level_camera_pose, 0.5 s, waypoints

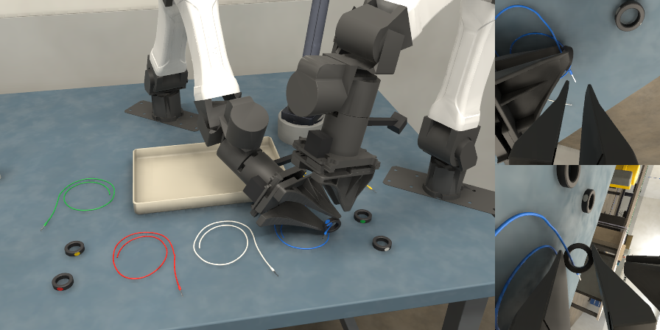R 123 527 669, 67 40 -62, 48 -88 -5, 28. L 139 475 647, -20 97 -13, 53 -1 -84, 18. Camera 553, 0 54 84, 100 1 0
R531632417567540438548412495028 L535619412480597487553499416018

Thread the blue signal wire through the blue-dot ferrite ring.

R531632417567541438548412495018 L533623407484599499597516483018
